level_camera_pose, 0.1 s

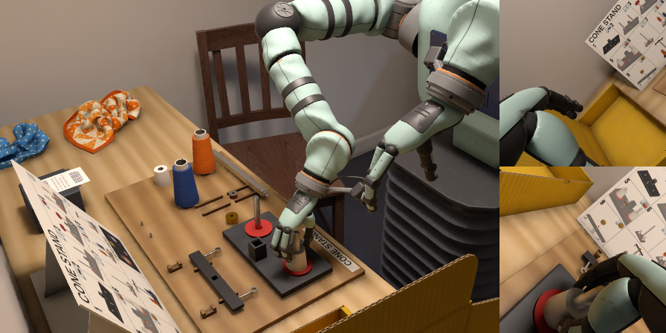R 43 678 755, 0 100 0, -81 0 -58, 35, tips 13 15 104, 20 62 105, 5 62 105. L 161 388 537, 0 100 0, 89 0 46, 81, tips 13 10 103, 18 -89 104, 3 -90 105. Base. Camera 747, -3 54 84, 100 6 0
R511669439500600500419500442035t500500500i500500500m500500500 L540597384500600500589500546081t500500500i500500500m500500500 B500500500

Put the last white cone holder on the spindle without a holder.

R511663439500600500419500442048t500493500i500507500m500507500
